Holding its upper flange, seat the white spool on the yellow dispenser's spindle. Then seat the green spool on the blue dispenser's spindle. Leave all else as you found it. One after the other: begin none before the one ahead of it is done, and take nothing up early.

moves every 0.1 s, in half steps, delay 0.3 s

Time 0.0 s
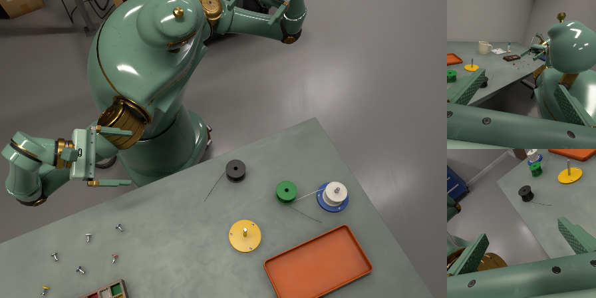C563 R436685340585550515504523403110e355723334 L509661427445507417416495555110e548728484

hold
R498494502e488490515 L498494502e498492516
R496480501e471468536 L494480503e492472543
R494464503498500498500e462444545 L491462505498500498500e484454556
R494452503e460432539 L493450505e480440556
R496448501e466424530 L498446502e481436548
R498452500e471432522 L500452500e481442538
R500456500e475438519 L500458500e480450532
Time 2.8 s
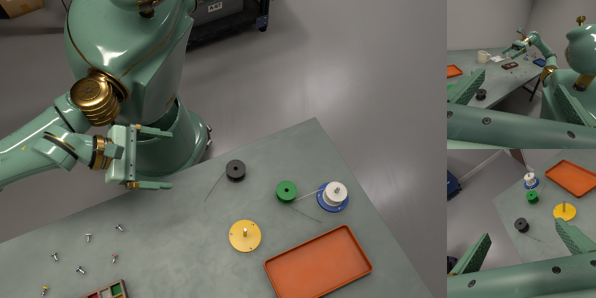C563 R468667328583555513505517401102e354670322 L509639427445508417417495555110e537697508

R601526483494500501500
R601528487494500501500
R600530491494500503495
R598532495494502503500e607524482
R597534497494502501500
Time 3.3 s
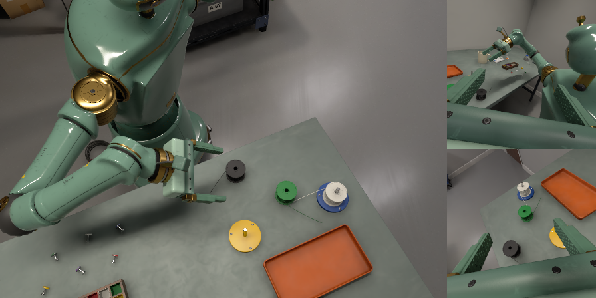C563 R496674323581557511505512401098e384674302 L509639427445508417417495555110e537697508

R597534499492500501500
R597538501494500503496
R596538503494500501500
R596540507494500501500
R594540509494500501500
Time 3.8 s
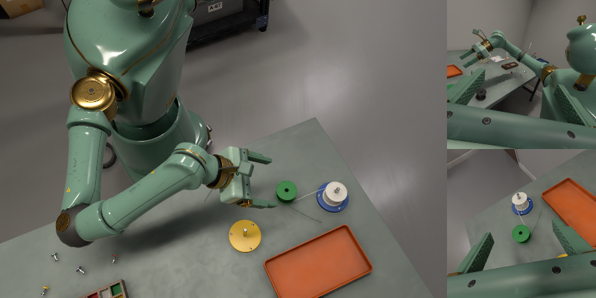C563 R523684322579561509506507400089e414681297 L509639427445508417417495555110e536697508

R592542508494500501497
R582546507494500501500
R570550507496500501500
R548544504496500501500
R526534502
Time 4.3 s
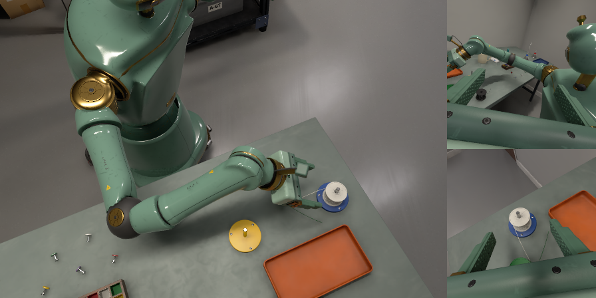C563 R549695325577563507506503400086e439686303 L509639427445508417417495555110e537697508

R508518499498502500500
hold
hold
hold
hold
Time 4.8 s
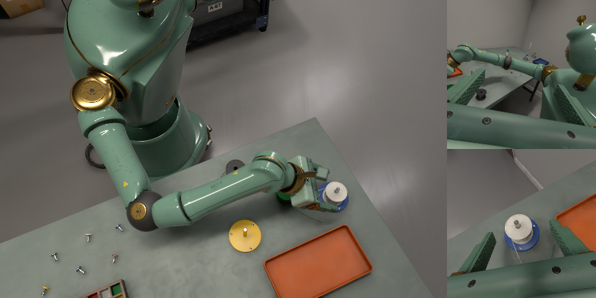C563 R559705326577564505506500400086e448690308 L509639427445508417417495555110e537697508

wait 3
R506508503500500500496
R515520506500500498490
R527532510
R533538511500500498496
R529536510
R521526509
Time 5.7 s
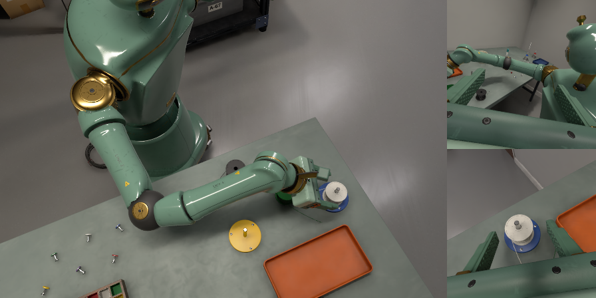C563 R560707326577564505506501400076e449691308 L509639427445508417417495555110e536697508

R515516506500500498500
R512510502
R506504501
R502500500500500500497
hold
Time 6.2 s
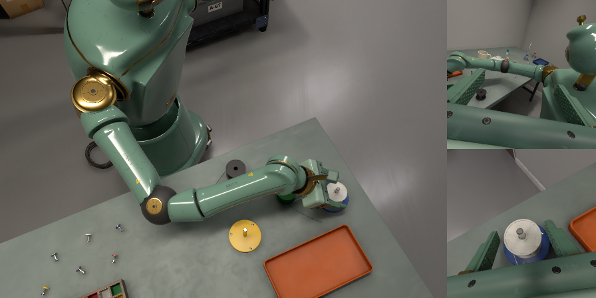C563 R568716328578563505506501400072e454695313 L509639427445508417417495555110e537697508

R498498500500500500460
R498498502500500500460
R498498502500500500490
R498498500500500500490
R498496500500500500490
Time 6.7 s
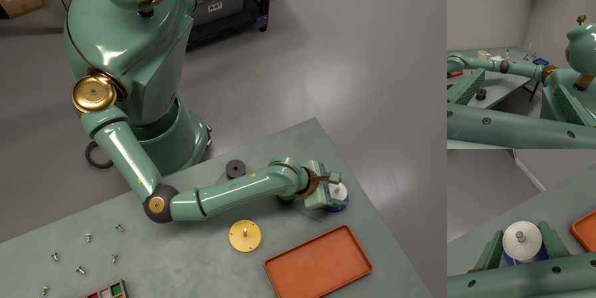C563 R569716328578563505506501400054e455696314 L509639427445508417417495555110e536697508

R498478500
R498456500
R498438500
R498430500
R496436499
R496452499
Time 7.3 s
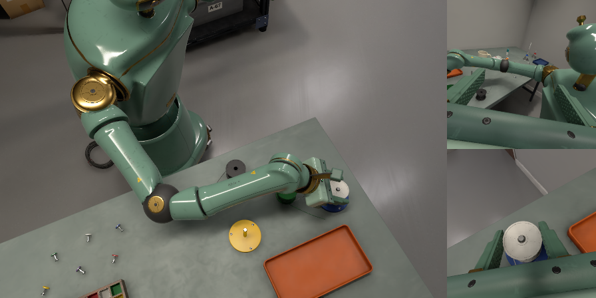C563 R569711328578563505506501400054e456693313 L509639427445508417417495555110e537697508

R498474500
hold
hold
R498496500
R494496499
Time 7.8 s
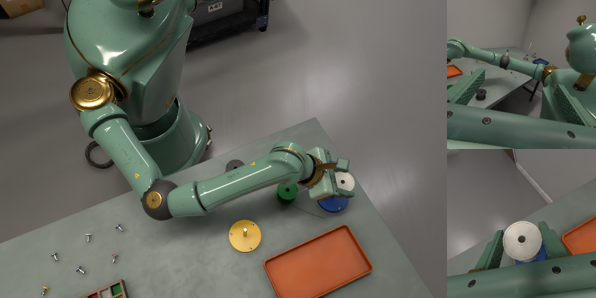C563 R568699328577563505506501400054e457686313 L509639427445508417417495555110e537697508

R481496493500502500500
R462498485500504500500
R437498475500506500500
R418498465500510500500
R407498459502510500500
R401498458502510500500
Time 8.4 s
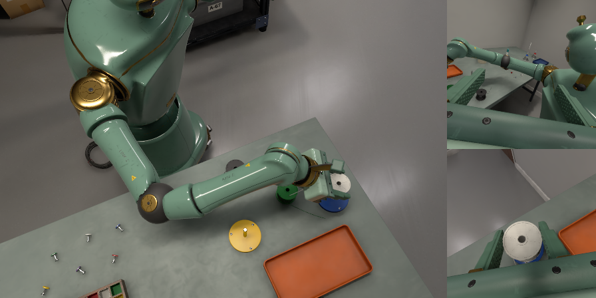C563 R564698326578563504504501400054e453686310 L509639427445508417417495555110e536697508

R399498458500512502500
R400498460500512502500
R403496459500510500500
R401498456502510500500
R407498459502510502500
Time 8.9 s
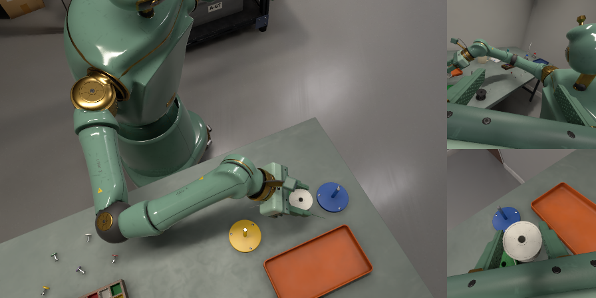C563 R539698315578562496494501400054e430687300 L509639427445508417417495555110e536697508

R412500464500510502500
R437506475500510502500
R462510483500508500500
R481508491
hold
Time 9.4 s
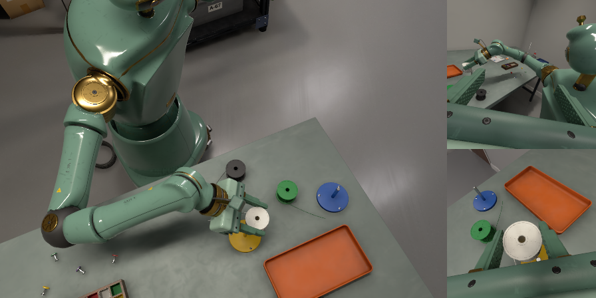C563 R514698304577563488484501401054e402683298 L509639427445508417417495555110e536697508

hold
hold
R500506500
R500514500
R500518500
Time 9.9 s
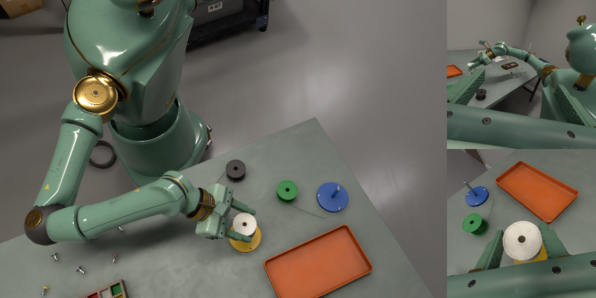C563 R509699301577563486481501402054e396682299 L509639427445508417417495555110e536697508

R500520500
R500532502
R500542502
R498546502
R498542502
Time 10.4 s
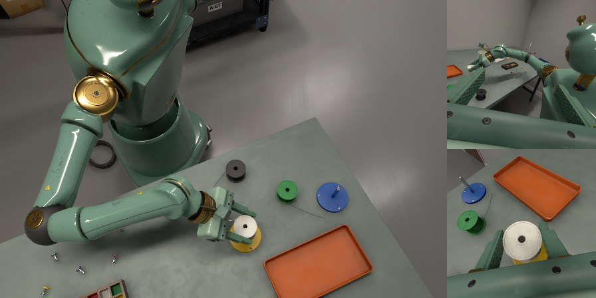C563 R509705301577563486481501402054e396682299 L509639427445508417417495555110e536697508

R500532502
R500522502
R498510502
hold
hold
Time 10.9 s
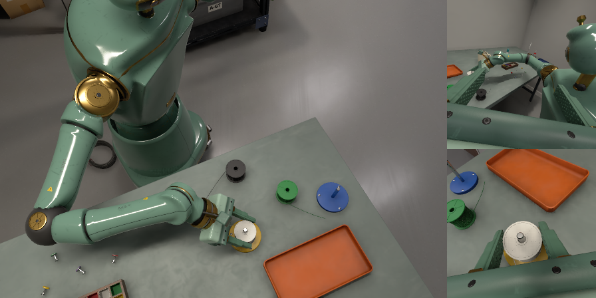C563 R509716301577563485481501402054e395685299 L509639427445508417417495555110e537697508

R500502502500500500533
hold
hold
hold
hold
hold
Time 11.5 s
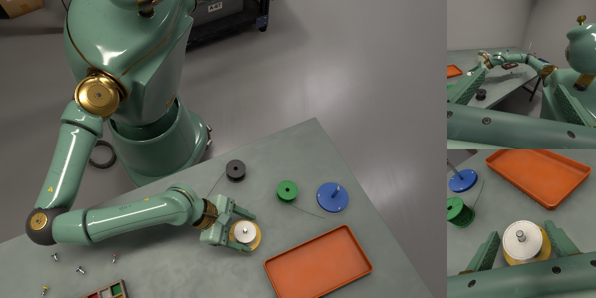C563 R509717301577563486481501402086e395685299 L509639427445508417417495555110e536697508

R490484503
R481466504
R475448507
R472440512
R492444529500496502500
R518456549500490502500
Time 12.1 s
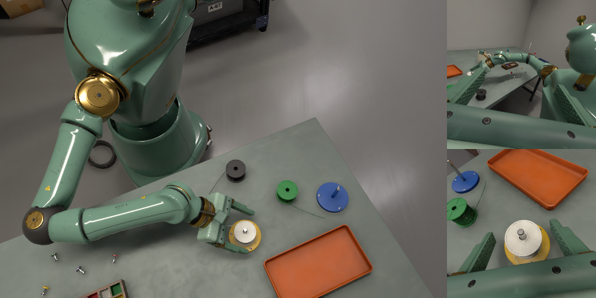C563 R508713302577562486481501402087e393684299 L509639427445508417417495555110e537697508

R544474562500486500500e562514488
R560490567500486500500
R567496570500486500500
R565500569500486500500
R558510560498488500500
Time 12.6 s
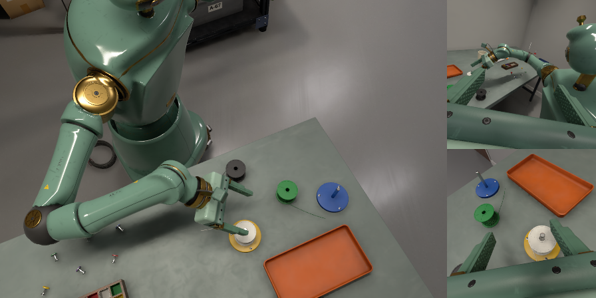C563 R509701312577563490487500401087e398682298 L509639427445508417417495555110e537697508

R548520547498490500500
R533526527500492500500
R517526510
R506514503
hold
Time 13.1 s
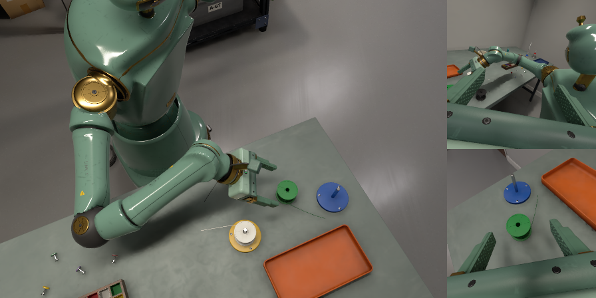C563 R526703329577563499499500400087e420689298 L509639427445508417417495555110e537697508

hold
hold
R508510499500500498496
R516522500500500498489
R524532501
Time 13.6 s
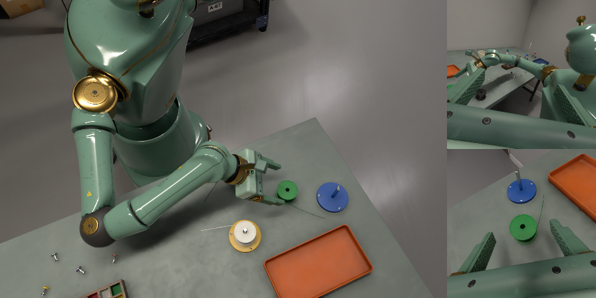C563 R528707330577564501501500400087e422691299 L509639427445508417417495555110e537697508

R530540502502500498496
R528536502
R520528501500500498500
R516516500e510504503
R512508502
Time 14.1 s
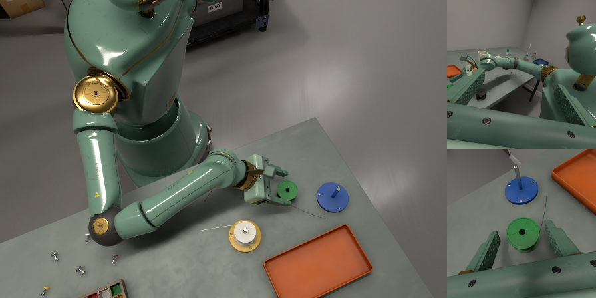C563 R534715330578563501501501400072e426695300 L509639427445508417417495555110e537697508

R506504501
hold
hold
R498498502500500500460
R498498502500500500460
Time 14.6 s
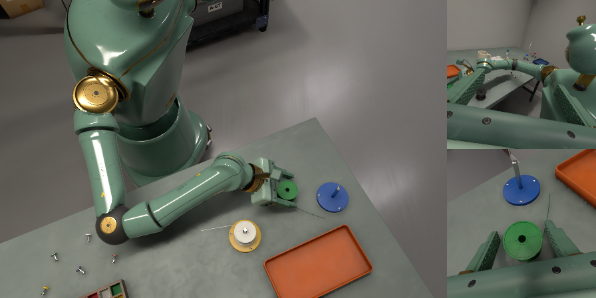C563 R538719330578562501501501400072e429697302 L509639427445508417417495555110e537697508

R498498500500500500460
R500498500500500498490
R500496500500500498490
R498482500500500500490
R498464500
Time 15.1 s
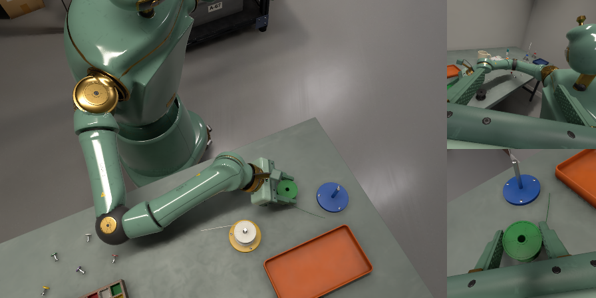C563 R538719330578562501501502400054e428697302 L509639427445508417417495555110e537697508

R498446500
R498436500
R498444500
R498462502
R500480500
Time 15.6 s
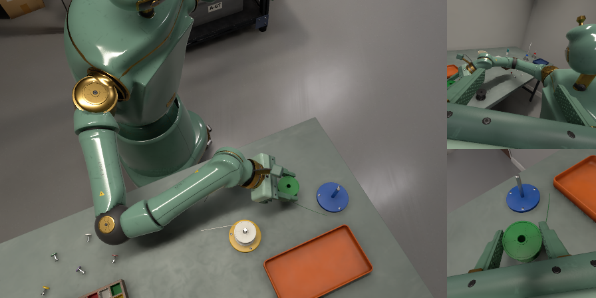C563 R538710330579562501501502400054e429694301 L509639427445508417417495555110e537697508

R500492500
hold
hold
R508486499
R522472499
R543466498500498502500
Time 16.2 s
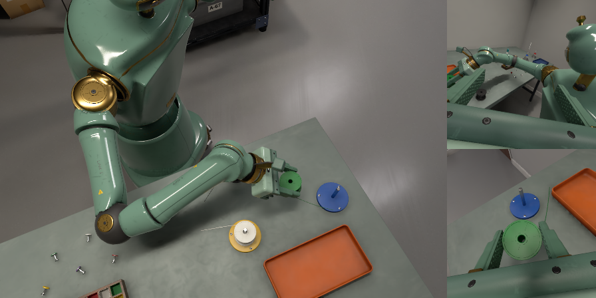C563 R538703330578562502501502400054e431690301 L509639427445508417417495555110e537697508

R559466496499494504500
R575478496499490508500
R583492495499488510500
R579498495499488510500
R569498495497488510500
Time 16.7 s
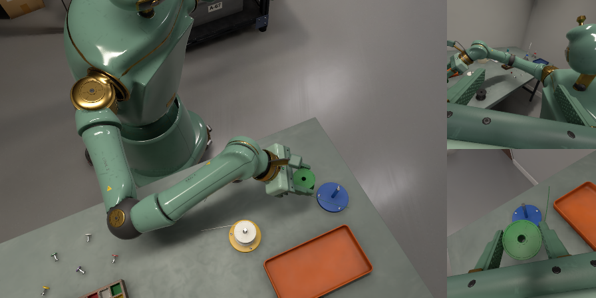C563 R547697329577564504503502400054e440687303 L509639427445508417417495555110e537697508

R549504497497492508500
R527510498499496504500
R510508499
R502502500500498500500
hold
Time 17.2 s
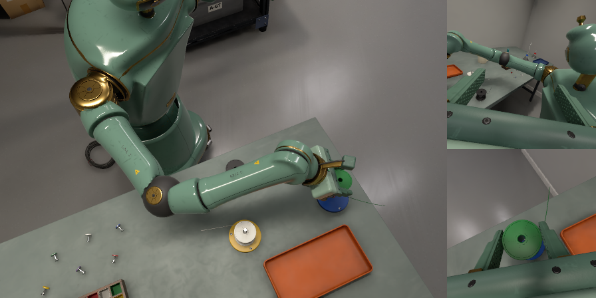C563 R567697329569571511514501401054e460681314 L509639427445508417417495555110e537697508

hold
R498506502
R497514504
R497518504
R500516502
